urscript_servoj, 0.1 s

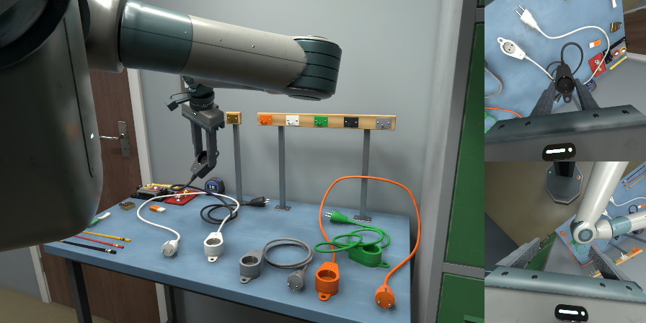R joints 117 0 -74 75 -66 111 -96, 513 101 637, 0 0 -100, 0 100 0, 128. L joints 78 -13 96 128 117 75 85, 392 576 220, 7 33 -94, -38 88 28, 49. Torso joints 866. Camera 149 -390 494, 33 90 -28, 93 -36 -5
servoj([2.0501, -0.0061, -1.2867, 1.3169, -1.1492, 1.9339, -1.6707]) # right
rq_move(0) # right
servoj([1.3625, -0.2330, 1.6709, 2.2408, 2.0418, 1.3130, 1.4751]) # left
rq_move(157) # left
set_torso([0.866])

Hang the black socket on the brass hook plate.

servoj([1.4838, -0.1614, 1.6933, 2.2898, 2.1186, 1.3837, 1.5808]) # left
rq_move(177) # left
